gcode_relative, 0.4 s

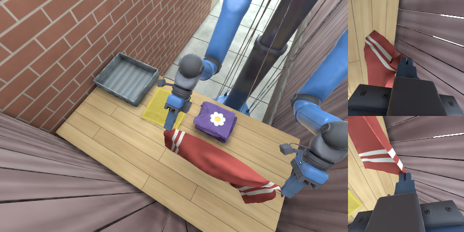R 663 -220 424, 72 1 -69, 69 1 72, 2. L 660 216 400, 69 0 -72, 72 0 69, 2. Base. Camera 827 -82 977, -34 -23 -91, -50 86 -3

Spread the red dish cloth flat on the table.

T1 G91 G1 X0.0 Y0.0 Z0.0 A0.0 B0.0 C0.0 S5.3
T2 G91 G1 X0.0 Y0.0 Z0.0 A0.0 B0.0 C0.0 S3.5
M100 (base) -0.9 0.0 0.0
